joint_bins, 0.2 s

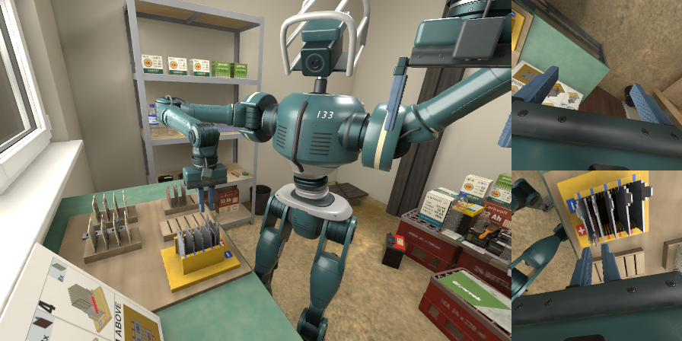R joints 94 48 -97 124 -90 85 11, 366 -159 1009, 0 0 -100, 90 -43 0, 15. L joints -12 134 37 96 136 -101 30, 372 309 1306, 0 0 -100, 0 100 0, 110. Torso joints 452. Base. Camera 755 288 1350, -76 -54 -36, -59 80 5

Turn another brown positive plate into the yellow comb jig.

136 148 133 140 137 138 169 36 128 128 128 128 128 128 128 255 128 128 128 128
